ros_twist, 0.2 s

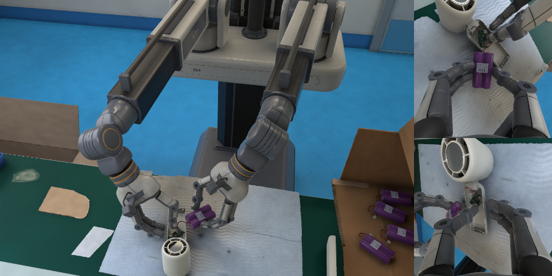R 704 -122 788, 14 51 -85, 28 -84 -46, 15, tips 0 -16 145, 12 15 147, -12 16 147. L 662 -46 796, 23 -50 -84, -65 -72 25, 30, tips 0 23 145, 12 -23 146, -12 -25 146. Camera 1151 61 1503, -72 -14 -68, -18 98 -1

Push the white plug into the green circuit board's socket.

right_twist: {linear: {x: -0.003, y: -0.002, z: -0.011}, angular: {x: 0.03, y: -0.07, z: 0.00}}
right_gripper: {position: 0.015}
right_thumb: {thumb_x: 0.000, thumb_y: 0.000, thumb_z: 0.000}
right_index: {index_x: 0.000, index_y: 0.000, index_z: 0.000}
right_middle: {middle_x: 0.000, middle_y: 0.000, middle_z: 0.000}
left_twist: {linear: {x: -0.004, y: 0.001, z: -0.010}, angular: {x: 0.01, y: -0.08, z: 0.00}}
left_gripper: {position: 0.015}
left_thumb: {thumb_x: 0.000, thumb_y: 0.000, thumb_z: 0.000}
left_index: {index_x: 0.000, index_y: 0.000, index_z: 0.000}
left_middle: {middle_x: 0.000, middle_y: 0.000, middle_z: 0.000}
